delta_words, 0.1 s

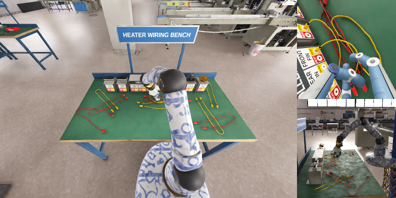R 90 627 579, 44 88 19, -80 48 -37, 26, tips 0 28 103, 15 9 147, -15 8 146. Base. Head 0 49. Camera 711, 0 75 66, 100 0 0

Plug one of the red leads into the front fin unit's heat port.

R left 8 down 1 near 9 cw 22 close 1t500500500i500501500m500500500 B500500500
